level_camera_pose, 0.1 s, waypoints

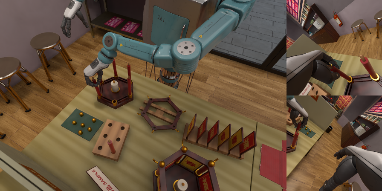R -333 465 770, 0 100 0, -66 0 -75, 96, tips 15 -12 123, 24 105 124, 6 106 125. L -206 562 490, -3 100 -2, 85 3 52, 2, tips 14 -39 123, 25 -62 125, 6 -50 123. Base. Camera 1500, 2 80 60, 100 -3 0
R417616443500600500434500425096t500500500i500500500m500500500 L448640373497600498585503552002t500500500i500500500m500500500 B500500500

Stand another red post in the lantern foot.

R417616442i499500500 L449641373499600498585502553000t503485494i497513496m501500500
